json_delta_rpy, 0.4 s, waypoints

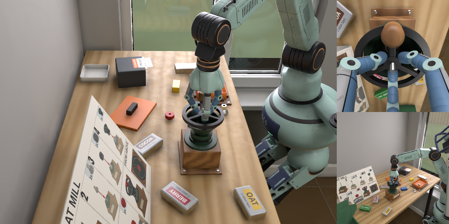R 429 270 176, -1 0 -100, -76 65 1, 22, tips 0 -19 147, 15 9 146, -18 10 146. Base. Camera 725 1061 792, -19 -78 -59, -98 22 3

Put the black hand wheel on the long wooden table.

{"arm": {"position": {"x": -6.4, "y": -4.6, "z": 48.0}, "rotation": {"roll": -0.4, "pitch": -0.3, "yaw": -1.5}, "grip": 0.05, "thumb": {"thumb_x": 0.0, "thumb_y": 9.6, "thumb_z": -4.3}, "index": {"index_x": -10.5, "index_y": -6.8, "index_z": -5.5}, "middle": {"middle_x": 11.8, "middle_y": -7.0, "middle_z": -5.8}}, "base": {"forward": -0.1, "left": 0.1, "turn_left": 0.0}}
